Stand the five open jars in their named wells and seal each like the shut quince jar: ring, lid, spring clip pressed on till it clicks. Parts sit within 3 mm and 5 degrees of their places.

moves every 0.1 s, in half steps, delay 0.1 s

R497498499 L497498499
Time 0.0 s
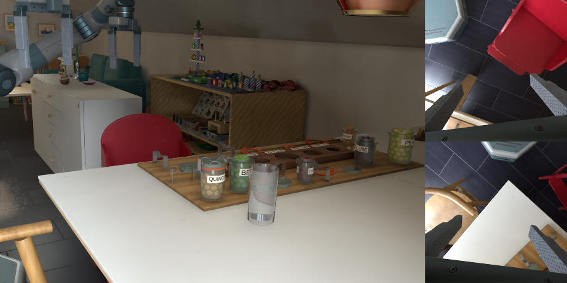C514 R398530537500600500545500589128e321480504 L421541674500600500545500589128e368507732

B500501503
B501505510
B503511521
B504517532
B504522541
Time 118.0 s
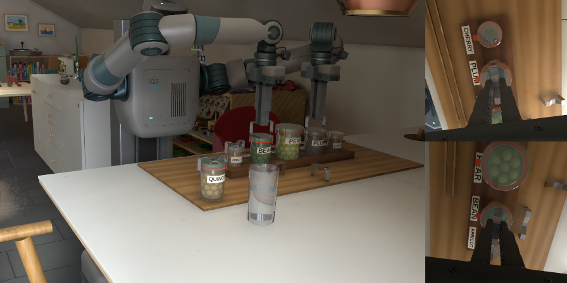C514 R539575586500600500552500415013e457509564 L586575614500600500552500414013e607523695

R497534499 L497534502
R497530502 L497530502
R497528502 L497528502e503510501
R497526502 L498526501e503508501
R498530501 L498528501
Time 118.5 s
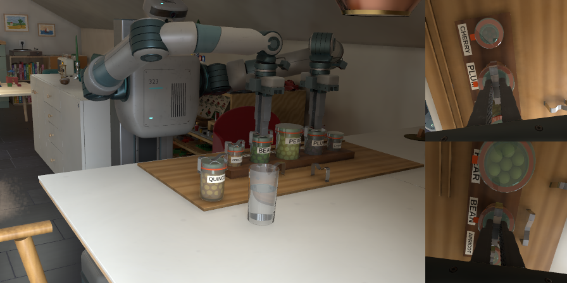C514 R539580586500600500552500415013e457512562 L586580615501600500552499414013e608525696

R498534501500500500500 L498532501
R498534501 L498534501
R498526501 L498524501
R498510501 L498510501
R498498501 L498498501
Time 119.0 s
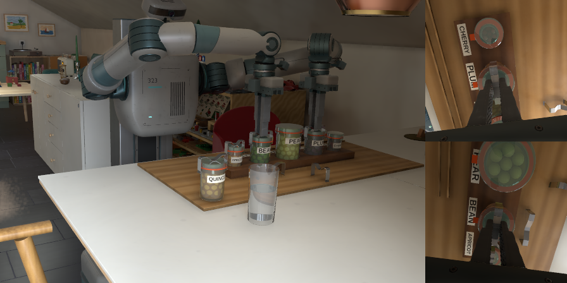C514 R539581586501600499552499414013e457513562 L586581615501600499552498414013e608525696

R498488501 L497488499
R496484501 L497484499
R496484501 L496484501
hold
hold
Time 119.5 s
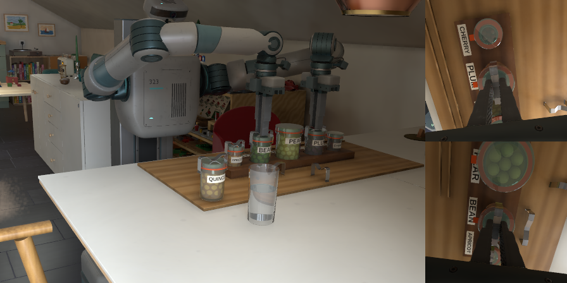C514 R539580586500600500552500414014e457512563 L586580614500600500552500414013e608525695

hold
hold
R498502501 L498502501
R496508501500500500513 L497506502500498500513
R496508501 L497506502
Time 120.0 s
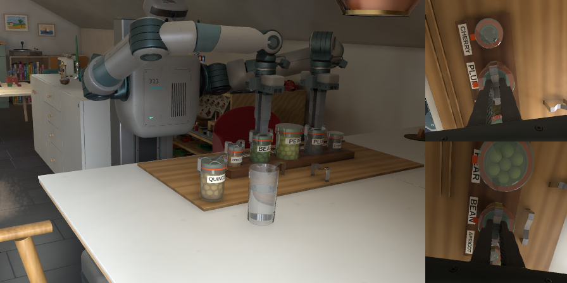C514 R539580586500600500552500414014e457512562 L586580615500600500552500414015e608525696

hold
hold
R498498501 L498498501
R498484501 L497480499
R497470499500500500508 L497462495500496500508
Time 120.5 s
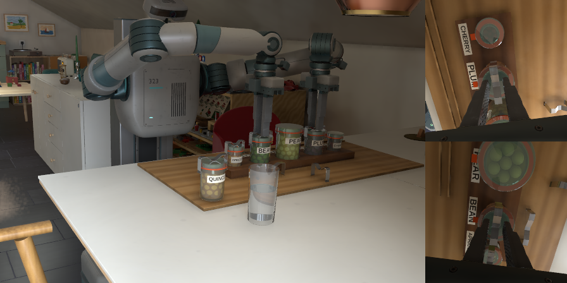C514 R539580586500600500552500414027e457512562 L586580615500600500553500415026e608525696

R493462490 L495458479500482500500e490474478
R486466480 L493468459500464500500
R478478462 L489484432500440500500
R471490444 L487498411500422500500
R462498424 L488520394500408500500e472486400
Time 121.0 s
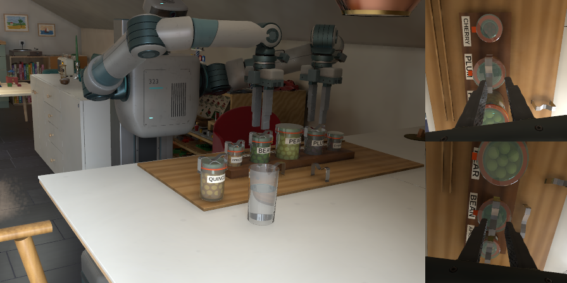C514 R536574580500600500552500414035e453510561 L585574604500600500577501436034e604520685

R456504411 L485538384499398498500e468492393
R451512405 L484552378499392498500e462502385
R451518405 L482558376499390498500e456510384
R455522414 L486556381499396498500e454514391
R460520425 L487552393499404498500e453518396
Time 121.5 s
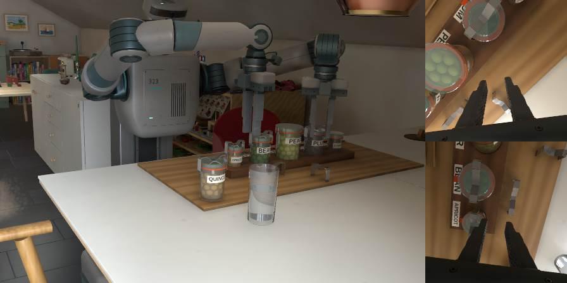C514 R528576562500600500552500414035e442514553 L582584580500600501600500503034e596519661

R468516440 L489540413497422499500e460520414
R475512454 L491532434497440499500e467520435
R485506474 L495518462497464499500e479512459
Le490508478
L498500497
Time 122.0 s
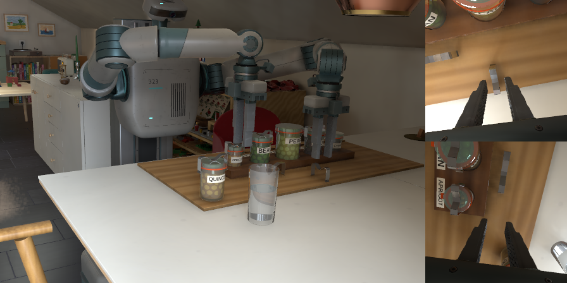C514 R522580550500600500552500414035e437517550 L581592564499600501587500550034e590522649

hold
hold
hold
hold
L497510502
L496522501
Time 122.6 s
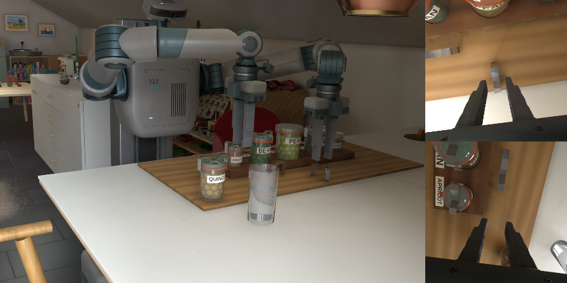C514 R522580550500600500552500414035e437517550 L580593564500600500586500550034e590522649

L496530501
L497528499
L498524501
L499518503
L498510501
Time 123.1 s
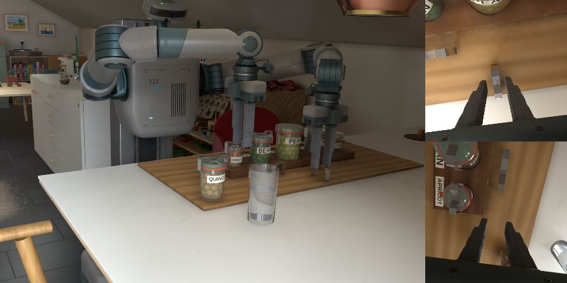C514 R522580550500600500552500414035e437517550 L580598564500600500586500550034e591525648

L498504501
hold
hold
hold
L498498501499502498466
R499498503 L498494501
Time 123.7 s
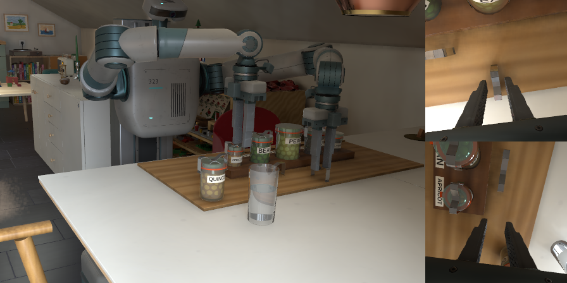C514 R522580550500600500552500414035e437517550 L580599564500600500586500550020e591526648

R506502505 L499476503
R515508511 L501458509500504500500
R527514518 L508448529500518500500
R536518524 L519446552502536499500e519478545
R548522530 L534444584502558499500e534478574
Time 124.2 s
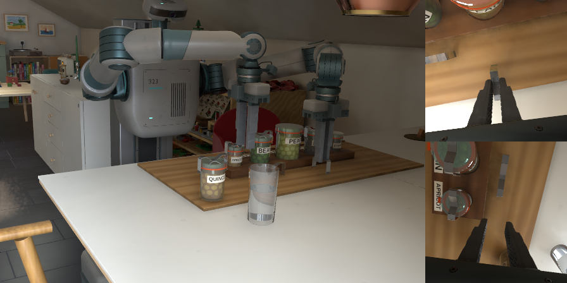C514 R526582553500600500552500415035e441518552 L582592568501600499591500541013e593522653

R556526535499500498500 L542438607503574501500e542482592
R559528537 L547434621501584502500e546488609
R558530538 L549432627501588502500e542490614
R552528532 L550432628502590499500
R544524528 L550432628502590499500
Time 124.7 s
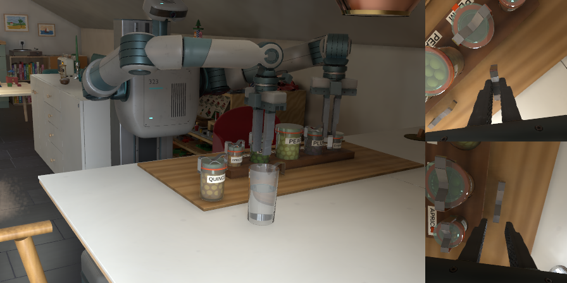C514 R539589561500600500552500415035e454522557 L592578593500600499598500480013e602519678

R535518522 L549432627502588499500
R527514518 L547436621503586501500
R515506511 L541450608503576501500
R506502505 L534470591503564501500e510512571
L527502571502550499500
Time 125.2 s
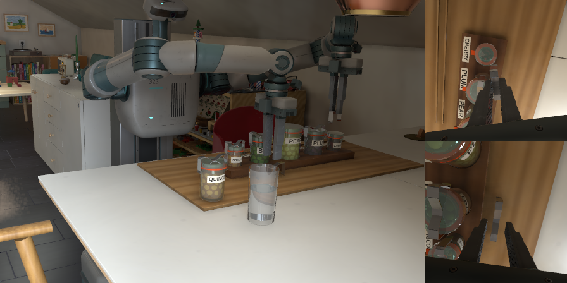C514 R545592564500600500552500414035e460524559 L603566618500600499569500427013e607521700

L520534557502540499500
L513554540502528499500
L507556524502516499500
L501538512500508500500
L498518504
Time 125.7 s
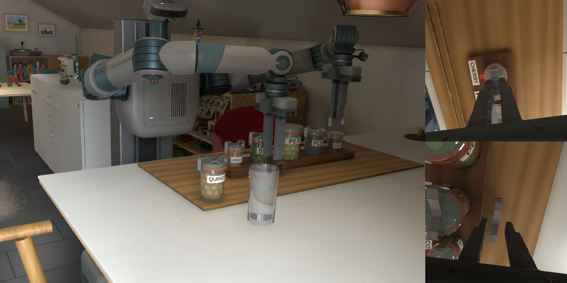C514 R545592564500600500552500415035e460524559 L606576627500600500552500415013e609527709

hold
L498498501
hold
R498500501 L498498501
R497510502 L498504501
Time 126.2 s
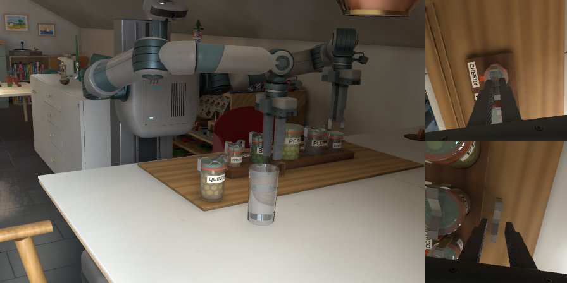C514 R545592564500600500552500415035e460524559 L606576627500600500552500414013e609528710

R496522501 L498512501500498500500
R496530501e503514498 L498524501
R497528499 L497534499
R498524501 L496536501
R497520502 L498532501
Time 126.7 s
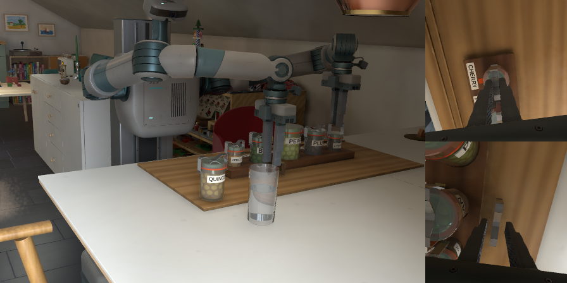C514 R545597564500600500552500414035e460526559 L606582627500600500553500415013e609530710

L498528501
L498526501
L496526501e501504497
L498530501
L498532501
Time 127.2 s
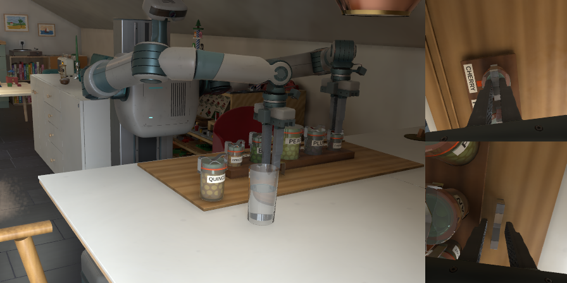C514 R544599564500600500552499414035e460527558 L606586627501600499553499415013e610531711

R502502499 L499528503
L499516503
L499502503
L497490502
L497484502
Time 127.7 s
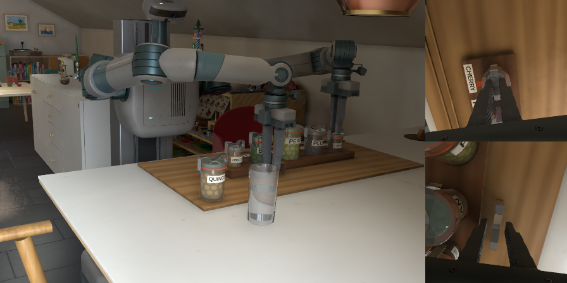C514 R545600564500600500552500415035e460527559 L606586627500600500553500415013e610531711

L494482502
hold
L496490501
hold
hold
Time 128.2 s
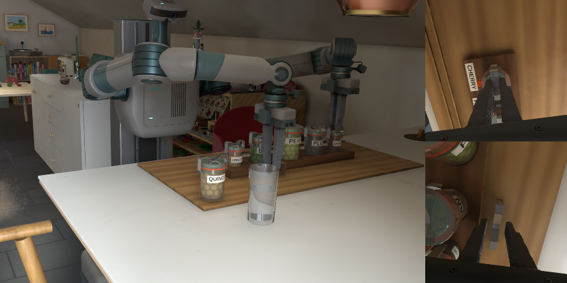C514 R545599564500600500552500414035e460527558 L606584627500600500553500415013e609531711

L497502499
R497498502500500500466 L497508499500500500513
L497508499
hold
hold
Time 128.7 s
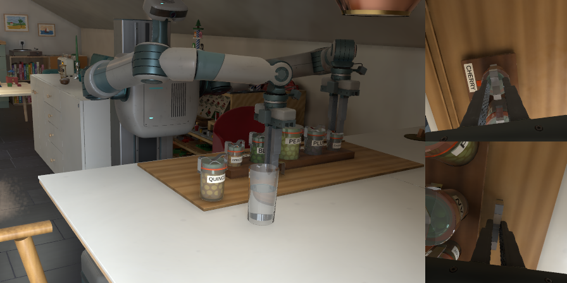C514 R545599564500600500552500414013e460527558 L606585627500600500553500415026e610531710

R498494501
R499478503 L497490502
R501456509 L497478502500500500514
R509430523 L499466503
R515408536 L499458503
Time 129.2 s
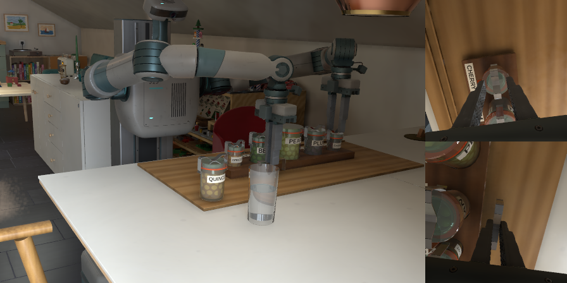C514 R546593566500600500552500414013e460524560 L606583627500600500553500415040e609530710

R522390550 L502450503
R527382559 L502446503
R525388561 L502446503e494474492
R525402561 L502450503
R528432566 L502458503
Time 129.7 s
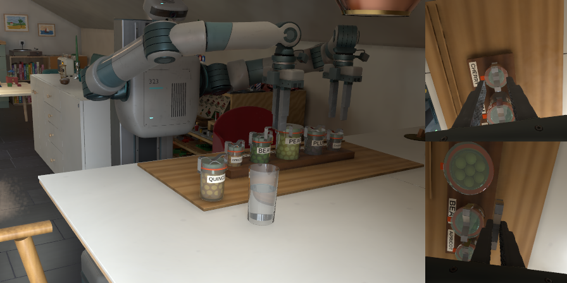C514 R551569578500600500552500415013e467511570 L607572627499600500553500415040e608526710

R535460575 L501468504
R540482589 L499480503
R543494594
R536504584
R527512564
